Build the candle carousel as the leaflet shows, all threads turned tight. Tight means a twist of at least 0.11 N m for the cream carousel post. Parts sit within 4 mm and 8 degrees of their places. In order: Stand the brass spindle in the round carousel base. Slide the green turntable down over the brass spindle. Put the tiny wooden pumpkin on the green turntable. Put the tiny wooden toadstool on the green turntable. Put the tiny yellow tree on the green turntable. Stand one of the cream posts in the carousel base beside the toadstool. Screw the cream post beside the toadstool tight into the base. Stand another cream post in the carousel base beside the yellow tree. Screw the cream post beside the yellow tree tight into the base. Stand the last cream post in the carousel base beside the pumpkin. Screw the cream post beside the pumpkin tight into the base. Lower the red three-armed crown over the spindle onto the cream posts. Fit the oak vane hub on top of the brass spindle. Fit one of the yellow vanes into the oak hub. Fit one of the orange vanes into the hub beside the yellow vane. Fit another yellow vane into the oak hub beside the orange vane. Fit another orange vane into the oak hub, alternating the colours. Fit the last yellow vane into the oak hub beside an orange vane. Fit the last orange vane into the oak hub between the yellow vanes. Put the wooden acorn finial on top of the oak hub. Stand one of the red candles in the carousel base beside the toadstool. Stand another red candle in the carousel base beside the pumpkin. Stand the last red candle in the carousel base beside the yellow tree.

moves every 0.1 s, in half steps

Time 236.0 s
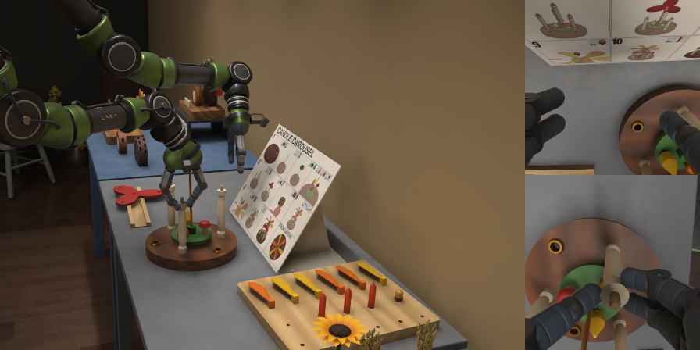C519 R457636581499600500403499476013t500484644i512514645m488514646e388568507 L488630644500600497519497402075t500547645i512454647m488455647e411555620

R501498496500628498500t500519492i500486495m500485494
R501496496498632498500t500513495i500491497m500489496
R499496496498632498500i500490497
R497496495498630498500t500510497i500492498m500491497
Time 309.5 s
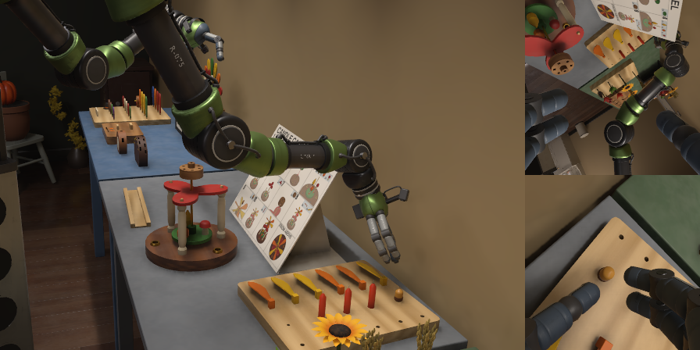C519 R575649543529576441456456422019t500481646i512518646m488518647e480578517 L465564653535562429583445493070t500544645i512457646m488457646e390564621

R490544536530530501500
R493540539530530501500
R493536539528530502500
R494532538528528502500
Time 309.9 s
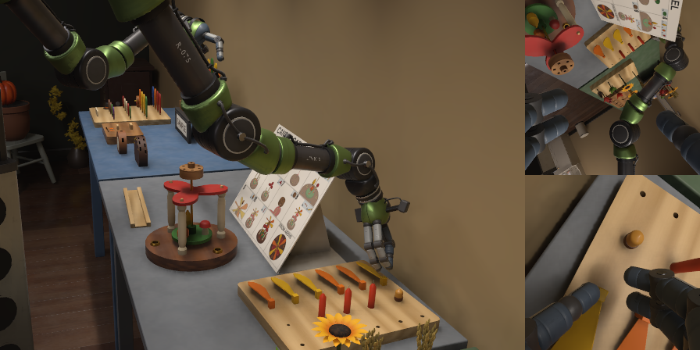C519 R573657551517586451442469425019t500481646i512518646m488518647e484575520 L465564653535562429583445493070t500544645i512457646m488457646e390564621

R495520525518520502500
R498510511
hold
hold
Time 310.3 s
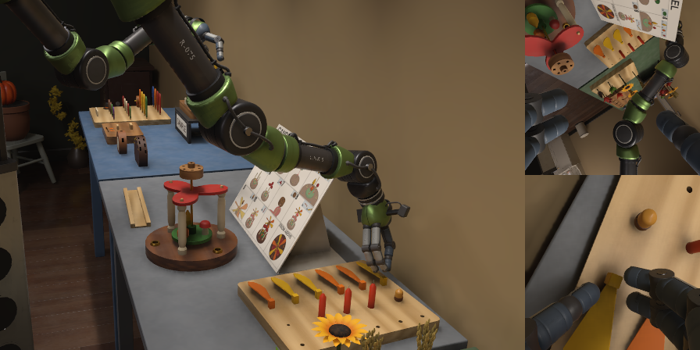C519 R573659553514589456437473427019t500481646i512518646m488518647e487572522 L465564653535562429583445493070t500544645i512457646m488457646e390564621

hold
R500510490
R504522485501500502500
R506526481
R506522484
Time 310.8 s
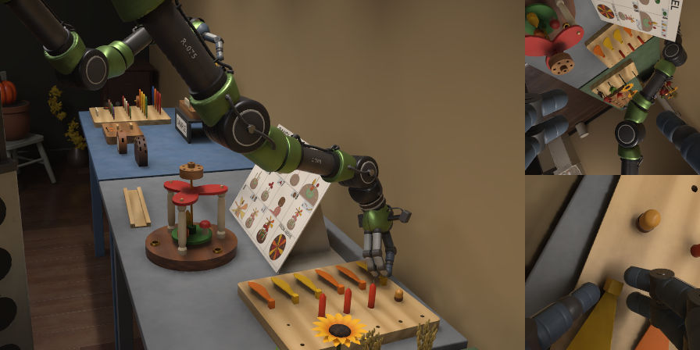C519 R574663552513589456437473427019t500481646i512518646m488518647e489571522 L465564653535562429583445493070t500544645i512457646m488457646e390564621

R502512489
hold
hold
Rt500505500i500497501m500496500
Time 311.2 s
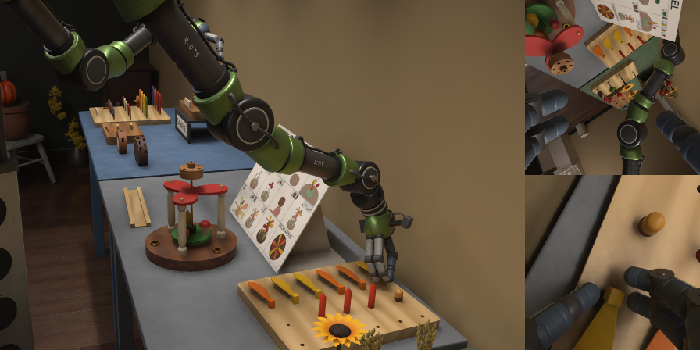C519 R575664550513589456437473427019t500481646i512518646m488518647e490570522 L465564653535562429583445493070t500544645i512457646m488457646e390564621

Ri500496501m500495500
Rt500505500i500495500m500495500
Rt500505500i500494500m500495500
Rt500502499i500498499m500499499
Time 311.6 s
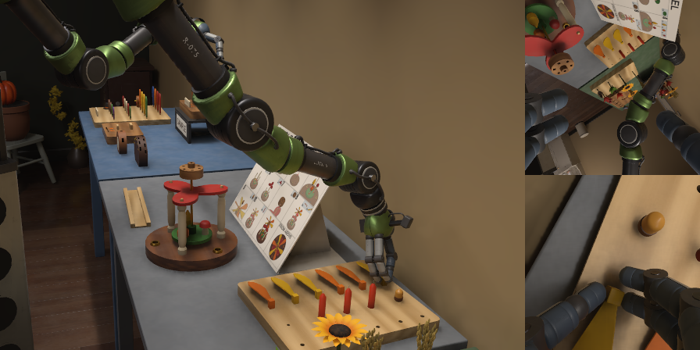C519 R575664550513589456437473427009t500487646i512513647m488513647e490570522 L465564653535562429583445493070t500544645i512457646m488457646e390564621

Rt500505498i500496499m500496499
Rt500508497i500494498m500494498
Rt500507497i500495498
Rm500493498
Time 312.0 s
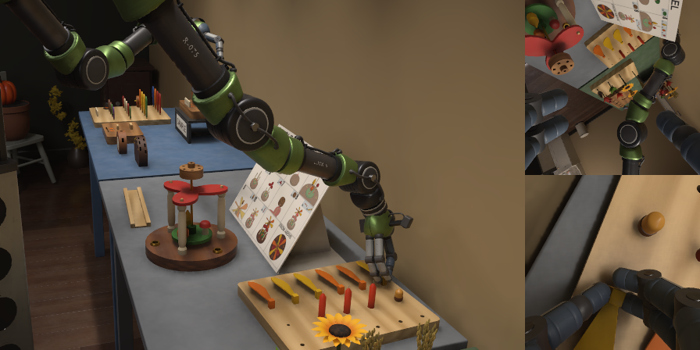C519 R575664550513589456437473427003t500490644i512508645m488513647e490570522 L465564653535562429583445493070t500544645i512457646m488457646e390564621

Rt500505498i500498499
hold
Rm500492497
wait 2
R499488498
R497478499
R497470499
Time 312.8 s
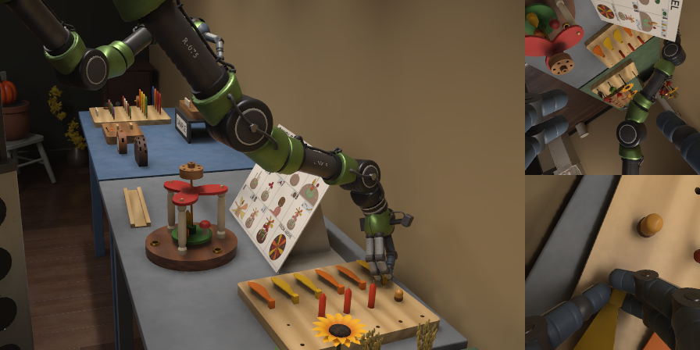C519 R575663550513589456437473427002t500490644i512506644m488512647e489571521 L465564653535562429583445493070t500544645i512457646m488457646e390564621

R494468499
R487468499502494499500
R473470496500488500500
R453468496500478500500
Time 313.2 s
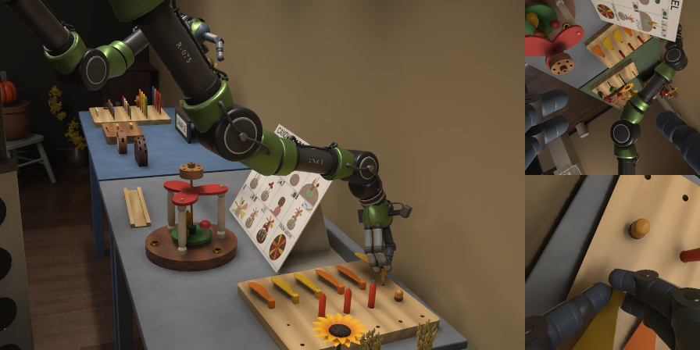C519 R573658550515589457440473425002t500490644i512506644m488512647e484575518 L465564653535562429583445493070t500544645i512457646m488457646e390564621

R434466496500470500500
R415460500500462500500
R403454504500458500500
R395448509498456501500
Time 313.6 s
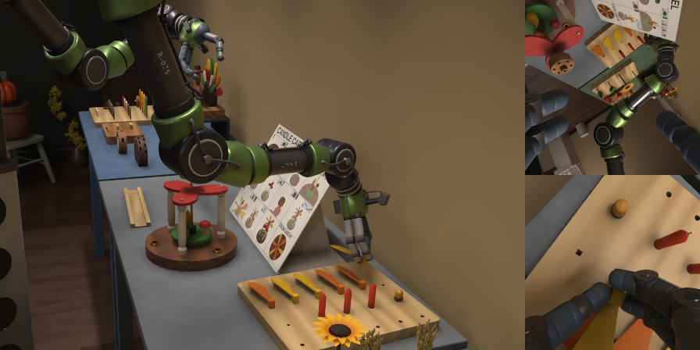C519 R560651551524589461457474414002t500490644i512506644m488512647e467584509 L465564653535562429583445493070t500544645i512457646m488457646e390564621

R392444516498456501500
R394440522497456502500
R394440526497456502500
R396440532495456503500
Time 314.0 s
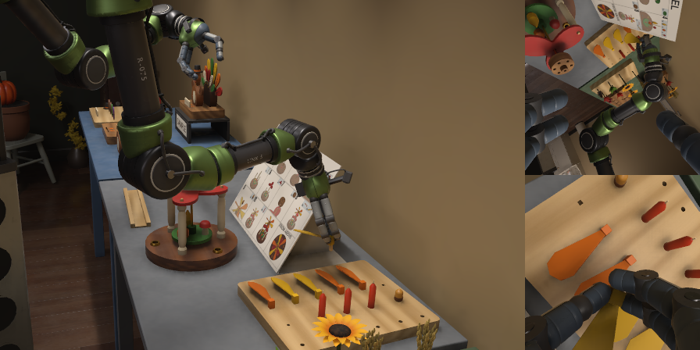C519 R541641555533589468483472405002t500490644i512506644m488512647e452588501 L465564653535562429583445493070t500544645i512457646m488457646e390564621

R397440537495456503500t500504499
R399440543497456502500
R401442546497456502500
R403446550498456504500
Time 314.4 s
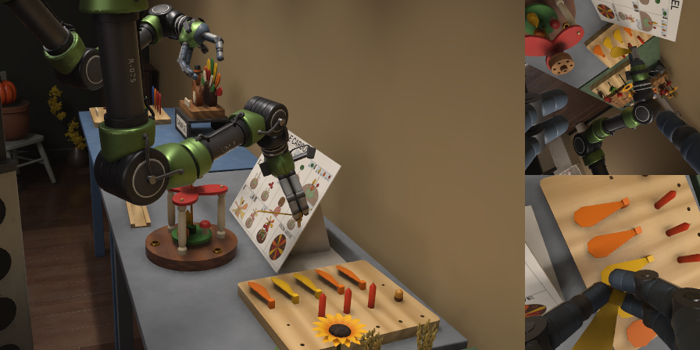C519 R523630562541588476509470405002t500490645i512506644m488512647e444589495 L465564653535562429583445493070t500544645i512457646m488457646e390564621

R403448552496456505500
R404450554496456505500
R404452554498456504500
R405454553498456504500
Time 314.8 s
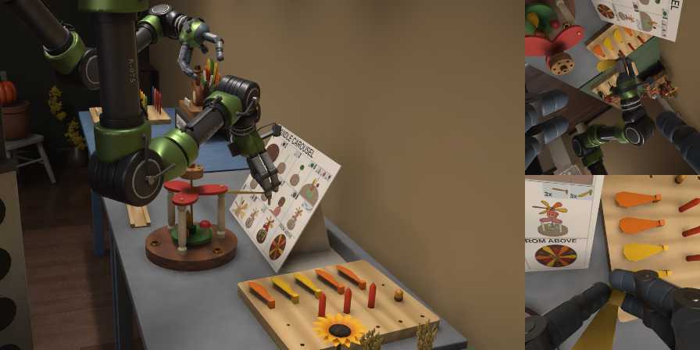C519 R505621572544589486536468412002t500490645i512506644m488512647e443589494 L465564653535562429583445493070t500544645i512457646m488457646e390564621

R405456553499456503500
R405458553501456504500
R406460550501456504500
R405462548501454504500
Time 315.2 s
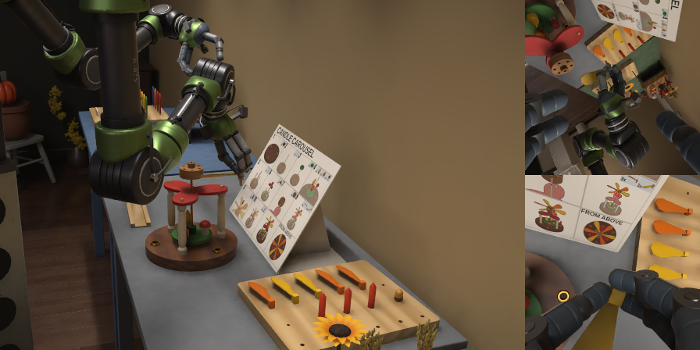C519 R488613582545589498559469425002t500490645i512506644m488512647e443589495 L464564653535562429583445493070t500544645i512457646m488457646e390564621

R402464545501456504500
R401468544502456503500m500491496
R402472538502456503500
R407476535502458503500
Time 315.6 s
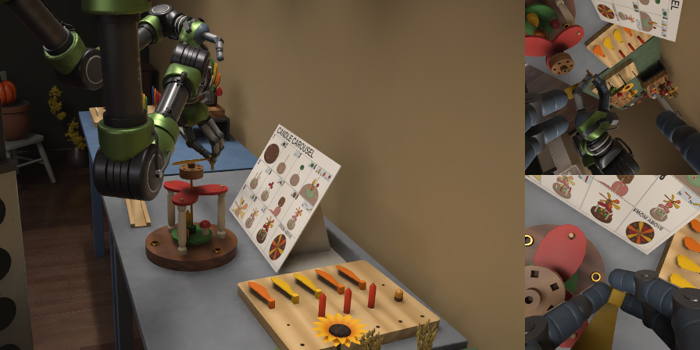C519 R471607590542590511578470445002t500490645i512506644m488512646e443589498 L464564653535562429583445493070t500544645i512457646m488457646e390564621

R414482530502462503500
R428496525502468503500
R445508519504474502500
R468510510
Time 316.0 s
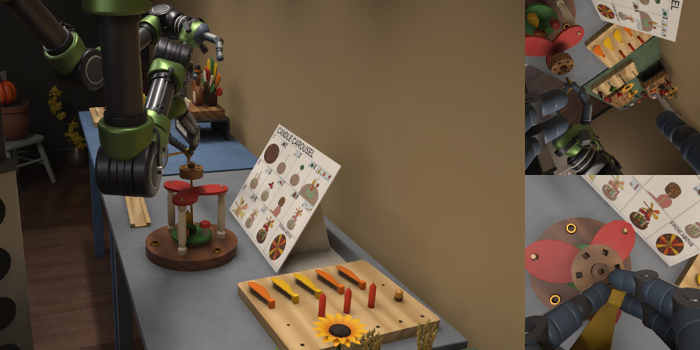C519 R457606596538590521588472462002t500490645i512506644m488512646e443588500 L464564653535562429583445493070t500544645i512457646m488457646e390564621

hold
R498502497501498502500
hold
hold
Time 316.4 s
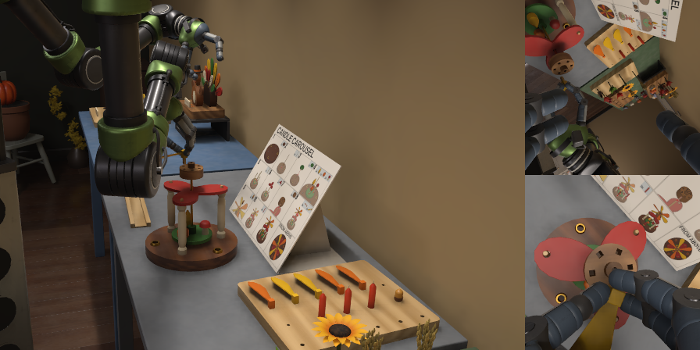C519 R455607597537590523589473464002t500490645i512506644m488512646e443589499 L464564653535562429583445493070t500544645i512457646m488457646e390564621

hold
R499504496501498502500
R499508496502494503500
R499510496502494503500
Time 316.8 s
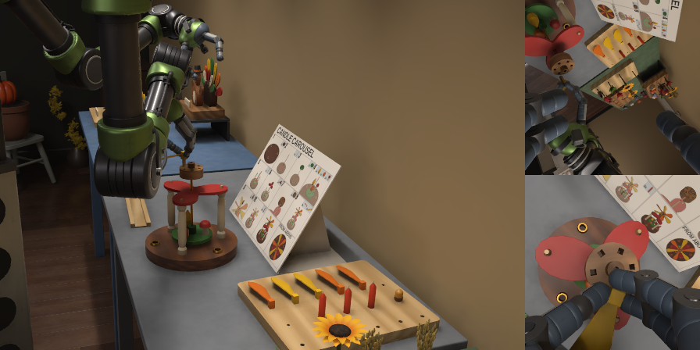C519 R455608596535591524590474466002t500490645i512506644m488512646e443589499 L464564653535561429583445493070t500544645i512457646m488457646e390564621

R501510497502494503500
R501510497
R501512497
R501512497
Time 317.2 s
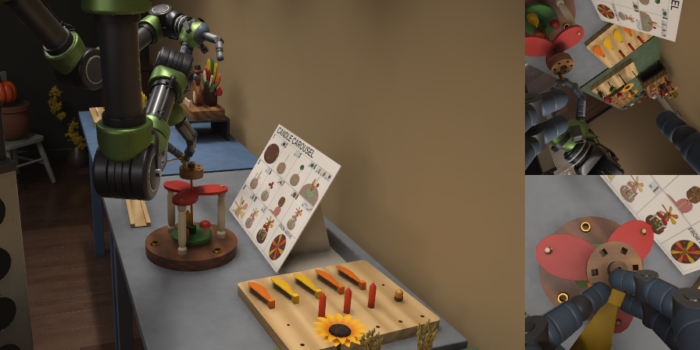C519 R455610596533591526591476468002t500490645i512506644m488512646e443589497 L464564653535562429583445493070t500544645i512457646m488457646e390564621

R499512498
R499510498
R499510498
R501510497
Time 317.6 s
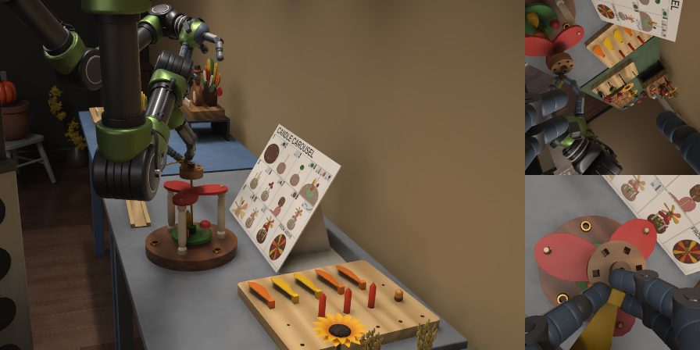C519 R455612596533591526591476468002t500490645i512506644m488512646e443589496 L464564653535562429583445493070t500544645i512457646m488457646e390564621

R501512497
R501512497
R499510498
R499506498
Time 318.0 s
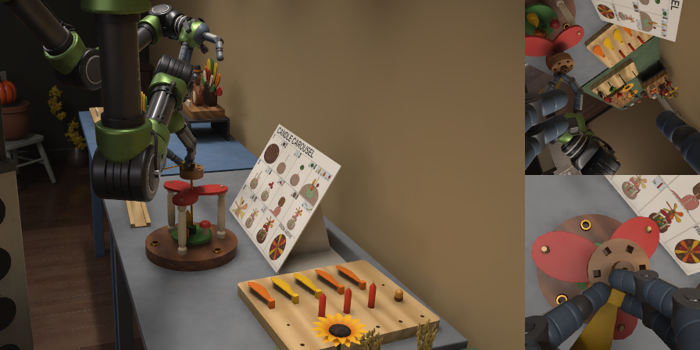C519 R455614596533591526591476468002t500490645i512506644m488512646e443589496 L464564653535562429583445493070t500544645i512457646m488457646e390564621

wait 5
R501500497
hold
hold
R498500501497516502500
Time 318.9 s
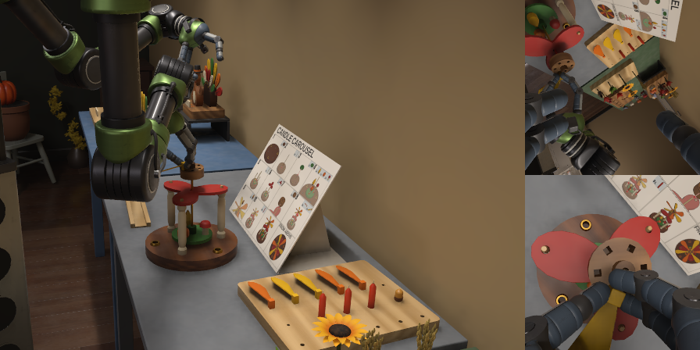C519 R455614596533591526591476468002t500490645i512506644m488512646e443589496 L464564653535562429583445493070t500544645i512457646m488457646e390564621

R496498508493530505500
R495496513493540505500
R495496513493542505500
R496496512496542505500
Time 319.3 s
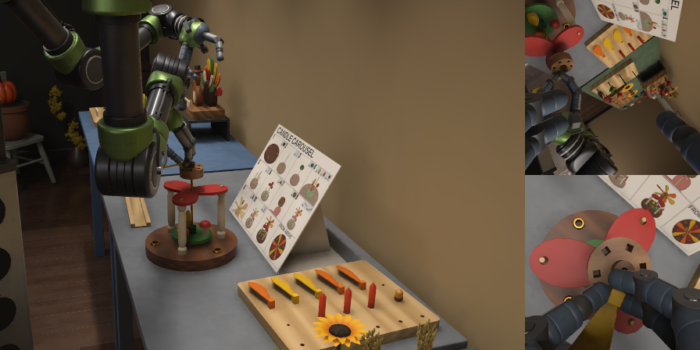C519 R455614598535592514583476450002t500490645i512505644m488512646e443588500 L464564653535562429583445493070t500544645i512457646m488457646e390564621

R497496509499542503500
R497498507501542502500
R499498506500542500500
R499498506500542500500
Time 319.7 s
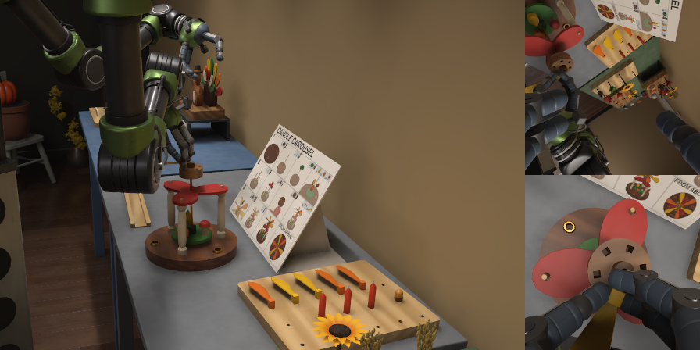C519 R454614600536593504568477430002t500490645i512506644m488512646e443588504 L464564653535562429583445493070t500544645i512457646m488457646e390564621

R500498507502542499500
R500500507502542499500
R502500506500542500500
R503498508500542500500
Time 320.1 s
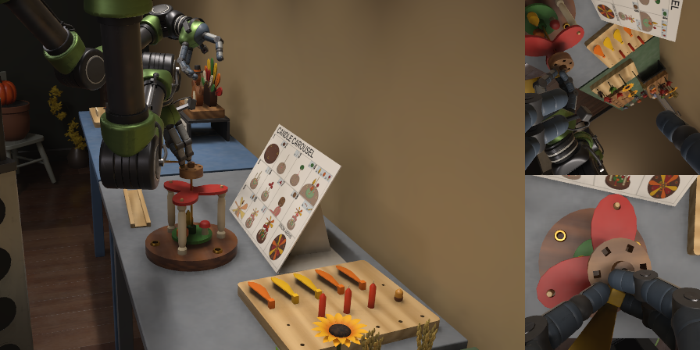C519 R455614601536593494547477415002t500490645i512506644m488512646e442588508 L464564653535561429583445493070t500544645i512457646m488457646e390564621

R505498507500542500500
R503498505500542500500
R503498505502540499500
R502498503502528499500
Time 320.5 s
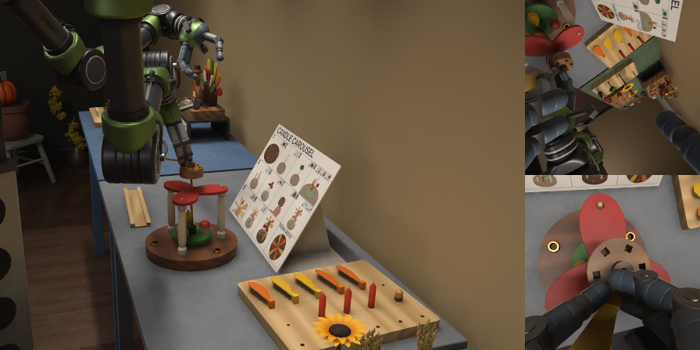C519 R455614603534593485523476406002t500490645i512506644m488512646e442587513 L464564653535562429583445493070t500544645i512457646m488457646e390564621

hold
hold
R499500496
hold
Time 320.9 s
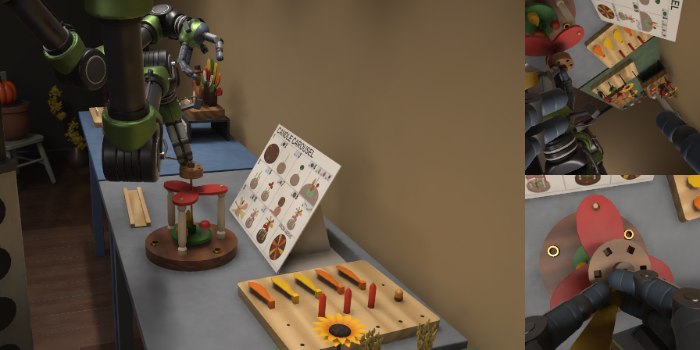C519 R455614603533593483517477404002t500490645i512506644m488512646e442586514 L464564653535561429583445493070t500544645i512457646m488457646e390564621

hold
hold
Rt500503499m500494498
Rt500501500m500498500
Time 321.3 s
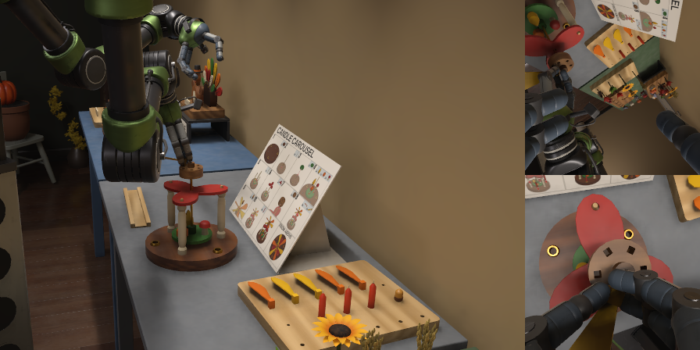C519 R455614603533593484517477404002t500489645i512506644m488512646e442586513 L464564653535561429583445493070t500544645i512457646m488457646e390564621

Rt500499500i500501500m500501500
Rt500498500i500503500m500502500
Rm500502499
hold
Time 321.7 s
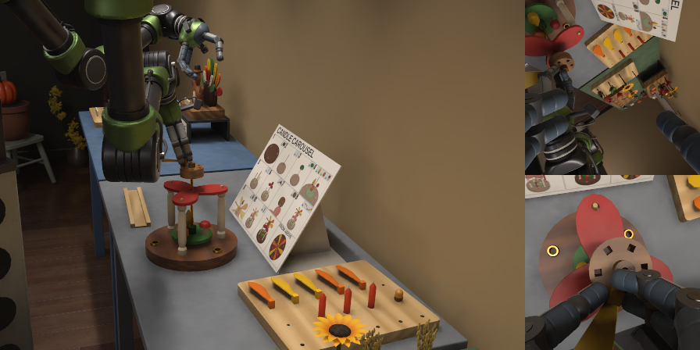C519 R455614603533593484517477404006t500487645i512508644m488514646e442586513 L464564653535561429583445493070t500544645i512457646m488457646e390564621

R499496498t500499500
R490482500t500498500i500501500
R483468504t500494500i500507502m500503501
R494464509499502498500i500508502
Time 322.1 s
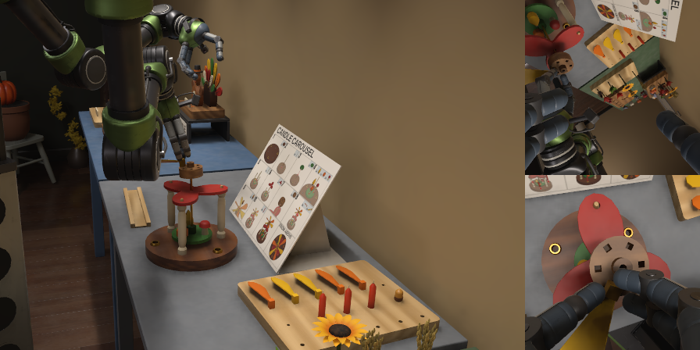C519 R454611604533593483517477404012t500484645i512511645m488515646e441586515 L464564653535562429583445493070t500544645i512457646m488457646e390564621

R513468513499506496500i500508502m500503501
R550476517500510493500t500498500m500502500
R581486519502514489500
R605492522504516488500
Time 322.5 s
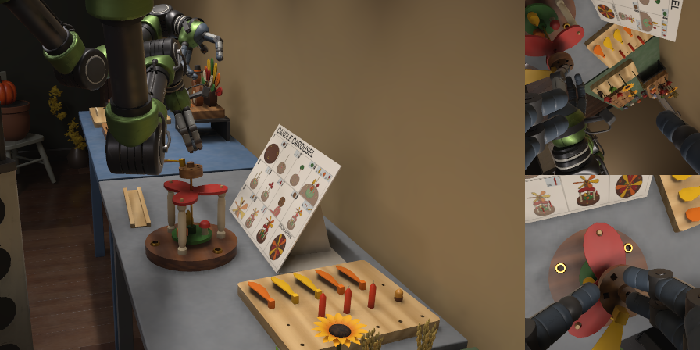C519 R463607607536591481510476403019t500481645i512517646m488518647e442585520 L464564653535561429583445493070t500544645i512457646m488457646e390564621

R614494521503518486500i500501500
R617492522503518486500
R617490522504518485500
R615490523509518484500
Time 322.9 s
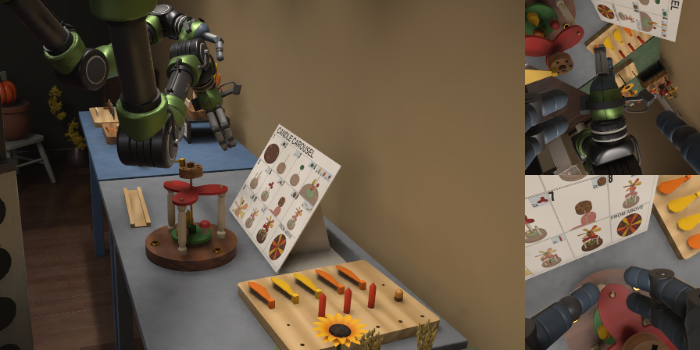C519 R485606612541588478497478403020t500481645i512518646m488518646e447583526 L464564653535562429583445493070t500544645i512457646m488457646e390564621

R613492524510518483500
R615492526512518482500
R615492526512516482500
R611490521510516483500
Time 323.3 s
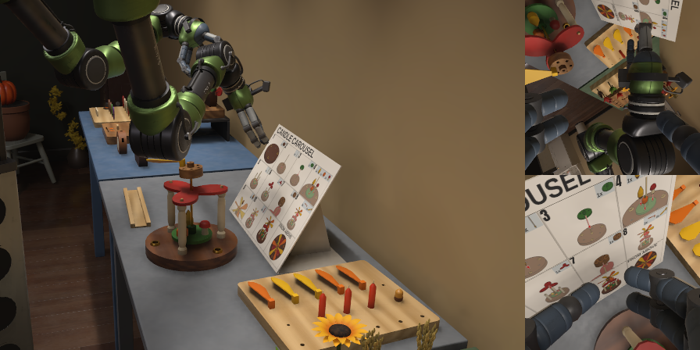C519 R505605617548585479484485402020t500481645i512518646m488518646e452580531 L464564653535562429583445493070t500544645i512457646m488457646e390564621

R599490514509514484500
R565494506
R530496501504504495500
hold
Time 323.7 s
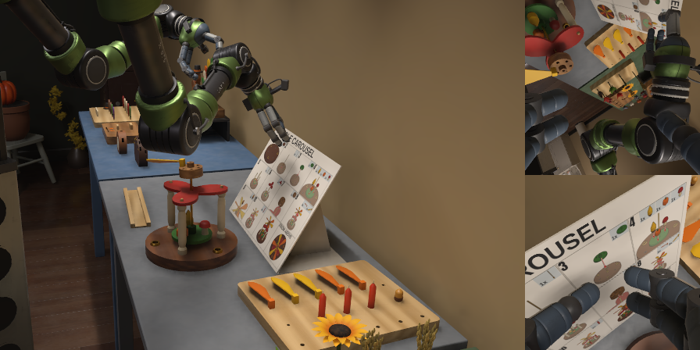C519 R517604619551583479478489403020t500481645i512518646m488518646e456578534 L465564653535562429583445493070t500544645i512457646m488457646e390564621

hold
hold
hold
hold
B499505500
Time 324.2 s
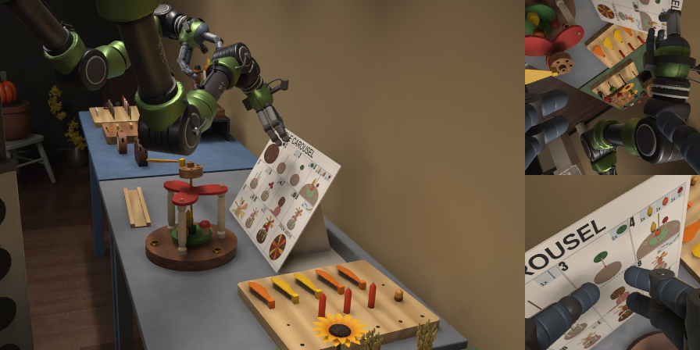C519 R516604619552583479478489403020t500481645i512518646m488518646e456578534 L464564653535561429583445493070t500544645i512457646m488457646e390564621

B497517499
B495531498
B493541498
B492544498
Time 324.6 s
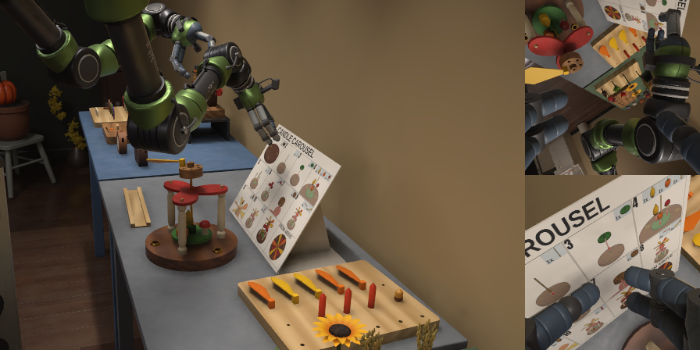C519 R508604623551583479477490403020t500481645i512518646m488518646e446578540 L456564658534562429584446492070t500544645i512457646m488457646e380564627

B493539498
B495527499
B498511500
hold
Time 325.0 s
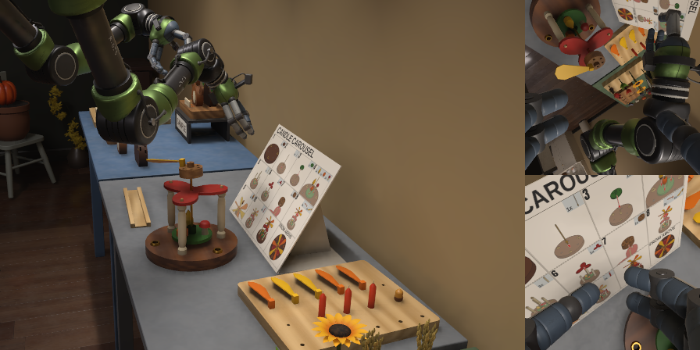C519 R494603631552583478477489403020t500481645i512518646m488518646e436578546 L442564666535561429583444493070t500544645i512457646m488457646e370564633

hold
hold
hold
hold
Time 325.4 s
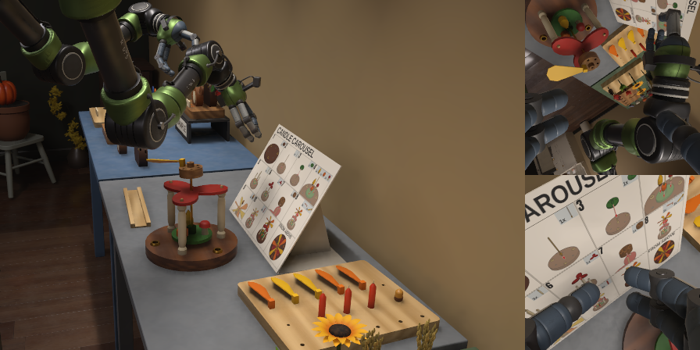C519 R498604629551583479477490403020t500481645i512518646m488518646e436578545 L447564663534562429584446492070t500544645i512457646m488457646e371564633

hold
hold
hold
hold
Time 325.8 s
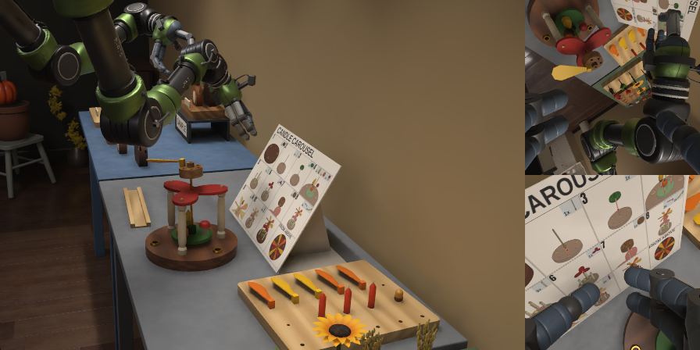C519 R496604630552583479477489403020t500481645i512518646m488518646e436578546 L444564665534561429583445493070t500544645i512457646m488457646e370564633

hold
R498498497
R501500494
R522514475497504500500
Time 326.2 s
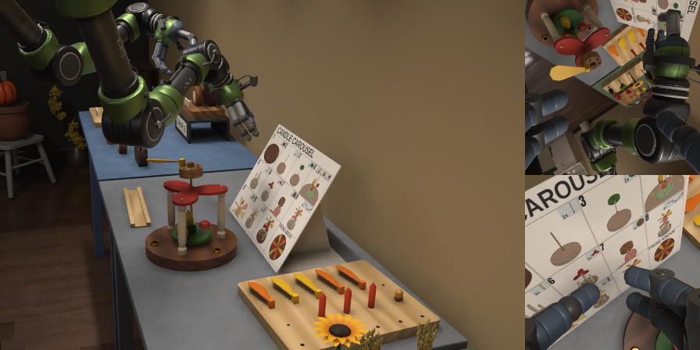C519 R497604629551583479477490403020t500481645i512518646m488518646e436578545 L445564664534562429583445492070t500544645i512457646m488457646e370564633

R545530449496510501500
R558542423496514501500
R560544407496514501500
R553542397496514501500
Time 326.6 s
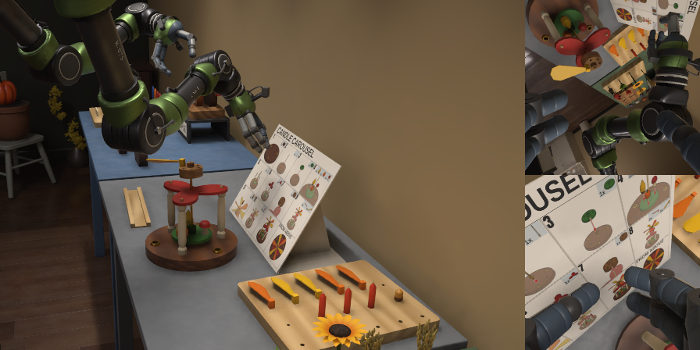C519 R506610618549583473470487405020t500481645i512518646m488518646e438581539 L445564665534561429583445492070t500544645i512457646m488457646e370564633

R546538395497514502500
R542536393497516502500
R538536390498516501500
R537536389498516501500
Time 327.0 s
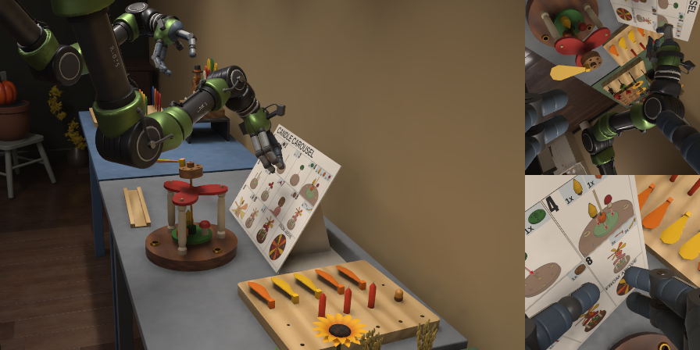C519 R514617599545583467462485409020t500481645i512518646m488518646e437584529 L445564664534562429583445492070t500544645i512457646m488457646e370564633

R537536389500516503500
R537536389501518504500
R538536390501518504500
R539538392502518503500
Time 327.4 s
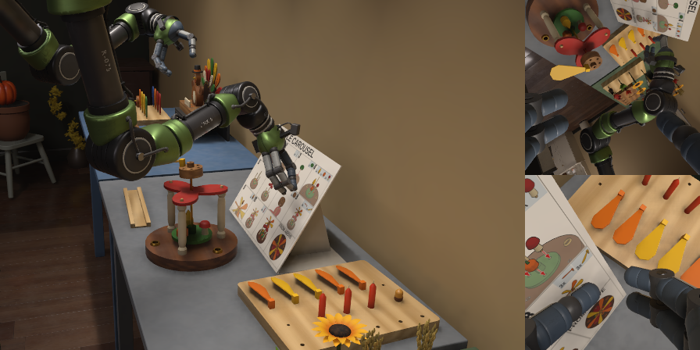C519 R521624579539584463453484413020t500481645i512518646m488518646e434587520 L445564664534562429583445492070t500544645i512457646m488457646e370564633

R543542394502518503500
R548548398503520505500
R555552408503520505500
R565558418502518506500
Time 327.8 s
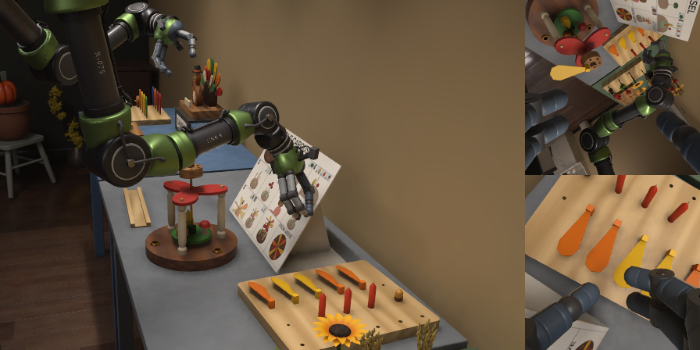C519 R529633561532586460443484419020t500481645i512518646m488518646e434587515 L445564664534562429583445492070t500544645i512457646m488457646e370564633

R572562432502518506500
R582566446500516507500
R585570458499514508500
R590570471494510509500
